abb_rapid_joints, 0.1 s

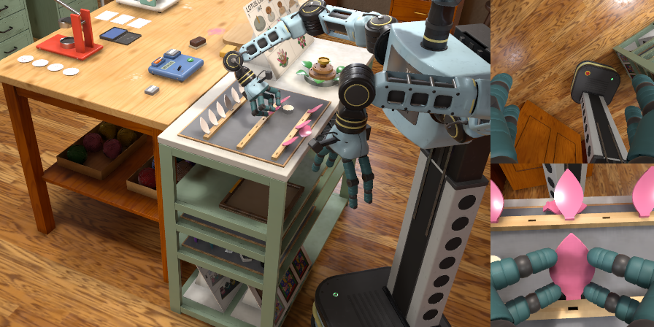R joints 76 70 -102 76 -54 99 133, 340 -371 915, -55 51 -66, 67 74 1, 23, tips 19 -19 108, 19 20 108, -19 18 108, -19 -18 108. L joints -15 127 25 99 -53 90 -53, 431 349 1190, 0 0 -100, 24 -97 0, 112, tips 19 66 131, 19 -66 131, -19 -66 131, -19 66 131. Torso joints 740. Base. Camera 876 1212 1918, -22 -78 -59, -97 25 3
T_ROB_R: MoveAbsJ [75.8,70.2,-101.9,76.3,-54.0,98.9,132.8], vmax, fine, tool0;
T_ROB_R: g_MoveTo 23.0;
T_ROB_R: Set_thumb [18.6,-19.5,108.1];
T_ROB_R: Set_index [18.6,19.7,108.4];
T_ROB_R: Set_middle [-18.6,18.0,107.8];
T_ROB_R: Set_ring [-18.6,-18.0,107.7];
T_ROB_L: MoveAbsJ [-14.5,127.3,25.5,99.4,-53.2,90.2,-53.1], vmax, fine, tool0;
T_ROB_L: g_MoveTo 111.7;
T_ROB_L: Set_thumb [18.6,66.1,131.0];
T_ROB_L: Set_index [18.6,-66.1,131.0];
T_ROB_L: Set_middle [-18.6,-66.1,131.0];
T_ROB_L: Set_ring [-18.6,66.1,131.0];
Set_torso [739.8];
Set_base [0.0,0.0,0.0];

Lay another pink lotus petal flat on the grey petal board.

T_ROB_R: MoveAbsJ [75.2,68.9,-101.7,72.8,-53.0,99.8,130.6], vmax, fine, tool0;
T_ROB_R: g_MoveTo 8.0;
T_ROB_R: Set_thumb [18.6,-17.5,107.1];
T_ROB_R: Set_index [18.6,15.7,106.4];
T_ROB_R: Set_middle [-18.6,15.8,106.7];
T_ROB_R: Set_ring [-18.6,-15.3,106.1];
T_ROB_L: MoveAbsJ [-14.6,127.4,25.5,99.4,-53.2,90.2,-53.1], vmax, fine, tool0;
Set_base [-0.1,0.0,0.0];
